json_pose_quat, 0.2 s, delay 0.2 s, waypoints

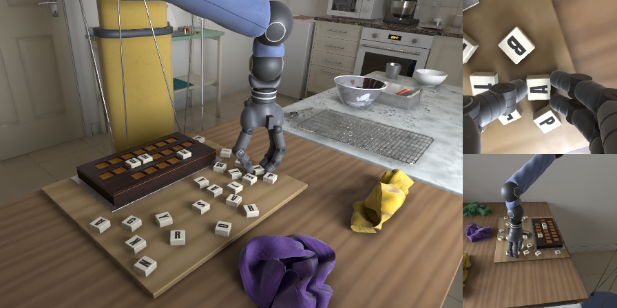R 762 -72 35, 1 1 -100, 28 96 1, 25, tips 0 -26 177, 15 20 179, -15 23 179. Base. Camera 1334 -627 475, -69 56 -46, 61 79 4
{"arm": {"position": [0.762, -0.072, 0.035], "rotation": [0.005, 0.142, 0.990, 0.003], "gripper": 0.025, "thumb": [0.000, -0.026, 0.177], "index": [0.015, 0.020, 0.179], "middle": [-0.015, 0.023, 0.179]}, "base": [0.000, 0.000, 0.000]}

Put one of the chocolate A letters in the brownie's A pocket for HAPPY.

{"arm": {"position": [0.758, -0.079, 0.048], "gripper": 0.009, "thumb": [0.000, -0.018, 0.175], "index": [0.015, 0.019, 0.177], "middle": [-0.015, 0.017, 0.177]}}
